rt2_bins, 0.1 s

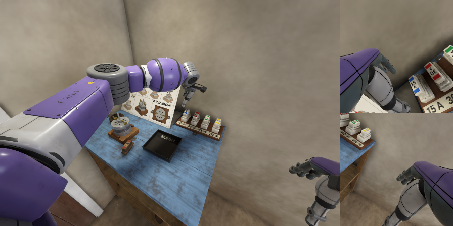R 434 -162 983, 0 0 -100, 100 0 0, 96, tips 15 -12 123, 21 106 124, 4 106 125, -13 107 122. L 716 263 967, -1 25 -97, -100 -5 -1, 48, tips 15 -3 124, 15 -90 126, 6 -43 74, -10 -40 66. Base. Head 31 35. Camera 175 46 1287, 70 43 -57, 52 -85 0

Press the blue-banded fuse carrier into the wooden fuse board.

0 128 128 128 128 128 128 0 128 128 128 128 128 128 128 128 128 128 128 128 111 128 132 128 128 128 126 128 128 128 128 128 128 128 128 128 128 128 128 128 128 128 128 128
